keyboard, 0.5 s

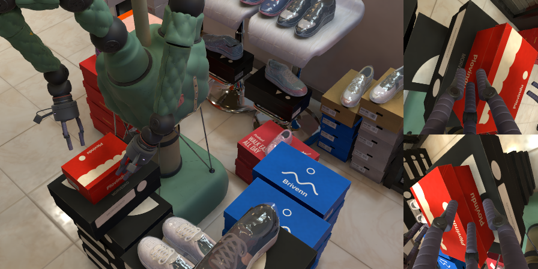R -451 1110 1004, 17 82 -55, -77 46 45, 42. L -266 1109 877, -57 81 -13, -79 -58 -20, 19. Camera 1807, -1 73 69, 100 1 0

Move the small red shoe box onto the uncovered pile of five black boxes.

R> a14 r46 s7 k1 j5 z58 L> d7 r46 w1 z70
